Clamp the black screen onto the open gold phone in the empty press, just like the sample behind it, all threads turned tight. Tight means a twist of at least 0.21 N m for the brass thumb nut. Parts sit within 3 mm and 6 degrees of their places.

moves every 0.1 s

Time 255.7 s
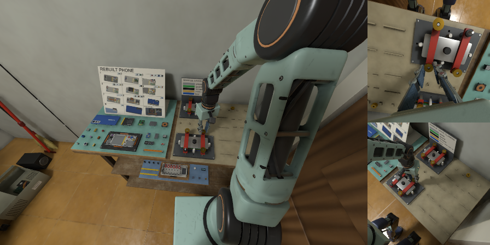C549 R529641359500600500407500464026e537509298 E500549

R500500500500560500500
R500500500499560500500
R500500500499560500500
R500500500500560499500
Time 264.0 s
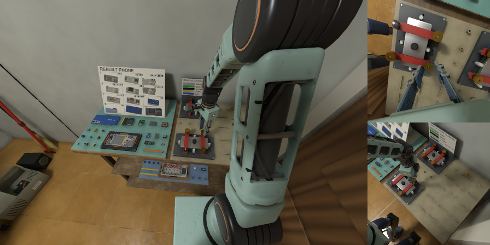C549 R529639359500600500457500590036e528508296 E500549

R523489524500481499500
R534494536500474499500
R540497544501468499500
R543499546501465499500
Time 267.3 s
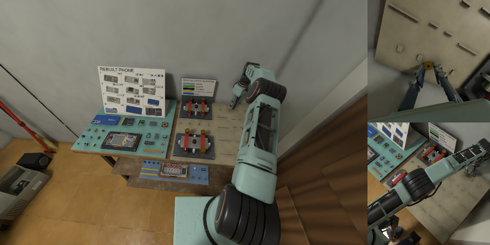C549 R591654422497600506419500442027e567566337 E500549

hold
hold
hold
hold
R500493500500499500500
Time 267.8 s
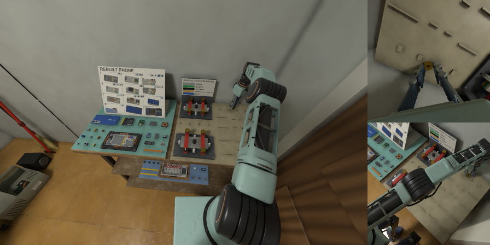C549 R591654422496600505419500441026e567566337 E500549

R499484499500496500500
R495469495500487500500
R490459488500478500500
R480460477500471500500
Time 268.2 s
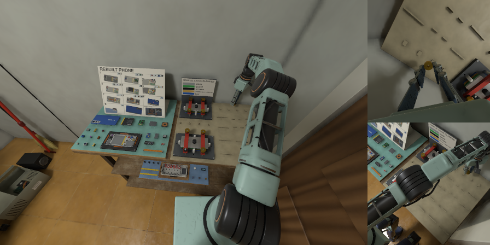C549 R588640419496600505435501424026e567557334 E500549

R469468467500467500500
R461480460499466500500
R459491456499466500500
R457498455499466501500
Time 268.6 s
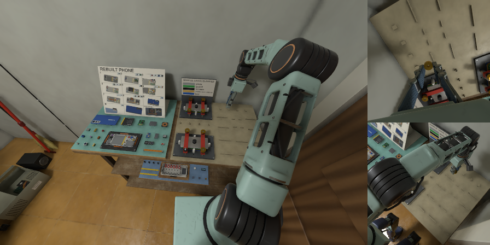C549 R571633402495600502481501402026e565534321 E500549

R458500454499466501500
R457500454499466501500
R457500454499465500500
R458500455499465500500
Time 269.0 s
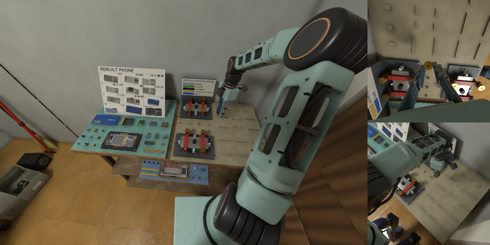C549 R555633385494600499526501403026e561521309 E500549

R457500455499465501500
R458500456499466501500
R457500455499466500500
R457500455499466500500
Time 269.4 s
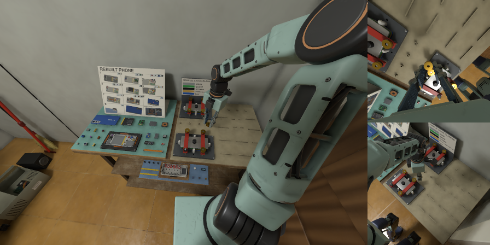C549 R533633363497600496575500434026e556513299 E500549

R458500456499466500500
R458500455499465501500e490490484
R458499455499466501500
R459500456499467500500
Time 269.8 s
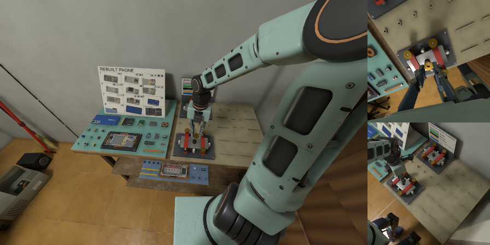C549 R515633344500600494598499480026e549507291 E500549

R462502460499470500500
R470505470499477501500
R480506479499486501500
R490505490499494501500
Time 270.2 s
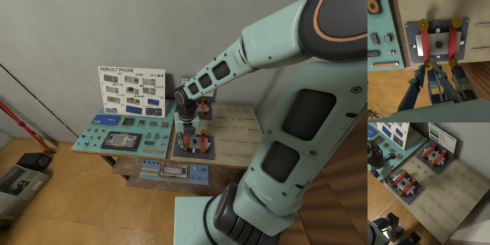C549 R504635332502600493599499510026e545505289 E500549

R496503497500498501500
R499502500
hold
hold
hold
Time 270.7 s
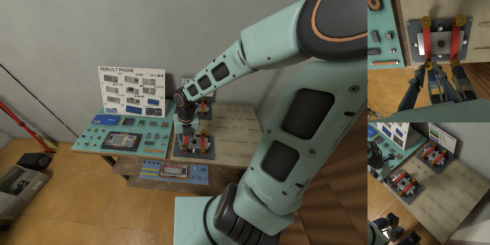C549 R503636332501600494599499511026e545506289 E500549

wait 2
R500500501
R500502501
R500504500
R500505500
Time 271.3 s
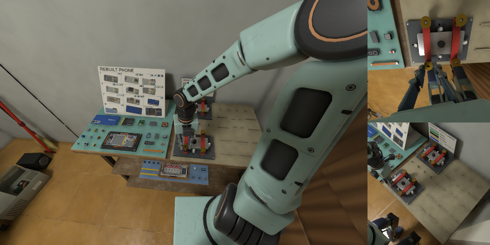C549 R503637332501600494599499511026e545506290 E500549

R500505500
R500505500
R500504500
R500503500
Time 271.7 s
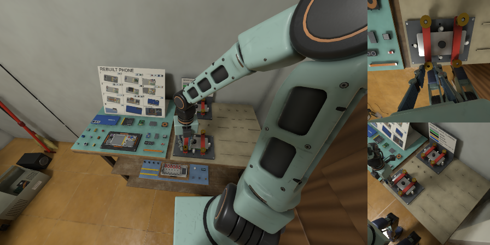C549 R503639332501600494599499511026e545507292 E500549

hold
hold
hold
R500500500500516500504
